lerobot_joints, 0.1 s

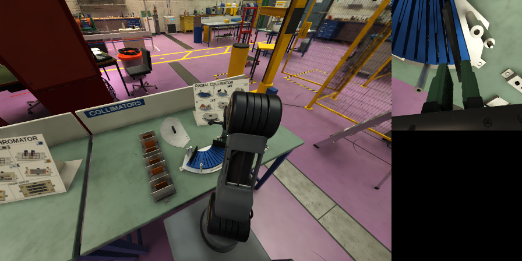R joints 38 18 115 0 47 -86, 379 -247 106, 0 -1 -100, 75 -67 1, 14. Torso joints 494. Base. Camera 12 130 675, 63 -32 -71, -45 -89 0
{"j1.pos": 37.5, "j2.pos": 17.7, "j3.pos": 114.8, "j4.pos": -0.3, "j5.pos": 47.0, "j6.pos": -85.6, "grip.pos": 15, "t1.pos": 494.0, "forward.pos": 0.0, "left.pos": 0.0, "turn_left.pos": 0.0}

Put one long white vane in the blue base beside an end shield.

{"j1.pos": 31.3, "j2.pos": 17.1, "j3.pos": 113.4, "j4.pos": -0.3, "j5.pos": 49.0, "j6.pos": -83.4, "grip.pos": 17, "t1.pos": 494.0, "forward.pos": -0.1, "left.pos": 0.0, "turn_left.pos": 0.0}
